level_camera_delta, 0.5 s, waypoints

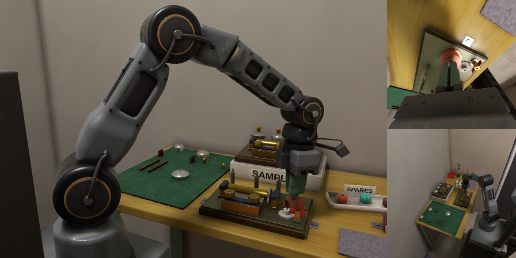R 241 325 686, 0 100 0, 17 0 -99, 2. Base. Camera 1261, 0 25 97, 100 1 0

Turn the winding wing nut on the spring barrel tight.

R500499501500612500498 B500500500
